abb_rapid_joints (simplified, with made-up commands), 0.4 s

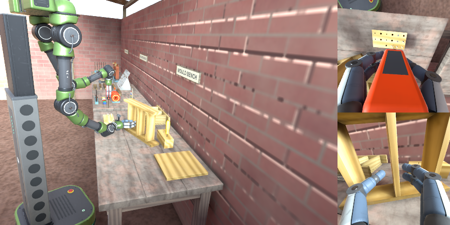R joints -6 -10 66 139 -42 -57, 548 -156 133, 99 -13 0, -13 -99 0, 36, tips 0 -27 145, 12 26 146, -12 26 147. L joints -2 15 98 -37 -94 -121, 571 271 250, 0 0 -100, 40 92 -1, 35, tips 0 26 144, 12 -26 146, -12 -26 146. Torso joints 749. Base. Camera -316 -1448 745, 66 69 -31, 74 -67 8
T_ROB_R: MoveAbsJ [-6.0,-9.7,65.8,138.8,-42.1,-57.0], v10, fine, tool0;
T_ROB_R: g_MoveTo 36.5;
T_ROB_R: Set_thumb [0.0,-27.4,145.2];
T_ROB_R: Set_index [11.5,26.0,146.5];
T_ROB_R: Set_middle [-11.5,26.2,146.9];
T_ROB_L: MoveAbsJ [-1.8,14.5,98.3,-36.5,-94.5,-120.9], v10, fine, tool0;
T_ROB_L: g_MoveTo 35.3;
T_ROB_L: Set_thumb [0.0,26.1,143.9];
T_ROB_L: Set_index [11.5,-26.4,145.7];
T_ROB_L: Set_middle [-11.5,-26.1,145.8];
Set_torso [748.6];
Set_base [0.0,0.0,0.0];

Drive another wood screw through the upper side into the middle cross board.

T_ROB_R: MoveAbsJ [-6.0,-9.7,65.8,138.8,-42.2,-57.1], v10, fine, tool0;
T_ROB_R: Set_thumb [0.0,-27.5,145.1];
T_ROB_R: Set_index [11.5,26.1,146.2];
T_ROB_R: Set_middle [-11.5,26.4,146.9];
T_ROB_L: MoveAbsJ [0.5,14.1,91.6,-36.3,-87.5,-117.8], v150, fine, tool0;
T_ROB_L: g_MoveTo 20.5;
T_ROB_L: Set_thumb [0.0,-6.0,129.7];
T_ROB_L: Set_index [11.5,0.3,136.5];
T_ROB_L: Set_middle [-11.5,0.4,136.6];
